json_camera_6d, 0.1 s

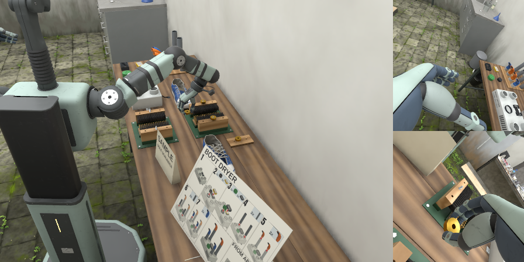R -45 -94 1558, 0 81 59, -94 19 -27, 22, tips 13 21 104, 20 56 105, 4 56 105, -9 36 47. L -818 -427 1466, 84 14 52, 50 15 -85, 81, tips 13 10 103, 18 -89 104, 3 -89 105, -11 -90 102. Base. Camera 967, 1 -81 -59
{"right": {"position": [-0.045, -0.094, 1.558], "rotation": [0.332, 0.554, -0.763, -0.943, 0.192, -0.272], "gripper": 0.022, "thumb": [0.013, 0.021, 0.104], "index": [0.020, 0.056, 0.105], "middle": [0.004, 0.056, 0.105], "ring": [-0.009, 0.036, 0.047]}, "left": {"position": [-0.818, -0.427, 1.466], "rotation": [0.204, -0.977, -0.058, 0.501, 0.155, -0.852], "gripper": 0.081, "thumb": [0.013, 0.010, 0.103], "index": [0.018, -0.089, 0.104], "middle": [0.003, -0.089, 0.105], "ring": [-0.011, -0.090, 0.102]}, "base": [0.000, 0.000, 0.000]}

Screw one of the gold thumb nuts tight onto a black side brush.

{"right": {"position": [-0.085, -0.104, 1.570], "rotation": [0.601, 0.470, -0.647, -0.799, 0.349, -0.489], "gripper": 0.007, "thumb": [0.014, 0.037, 0.100], "index": [0.019, 0.049, 0.103], "middle": [0.004, 0.047, 0.102], "ring": [-0.009, 0.036, 0.047]}, "left": {"position": [-0.818, -0.427, 1.466], "rotation": [0.203, -0.977, -0.057, 0.500, 0.154, -0.852], "gripper": 0.081, "thumb": [0.013, 0.010, 0.103], "index": [0.018, -0.089, 0.104], "middle": [0.003, -0.089, 0.105], "ring": [-0.011, -0.090, 0.102]}, "base": [0.000, 0.000, 0.000]}
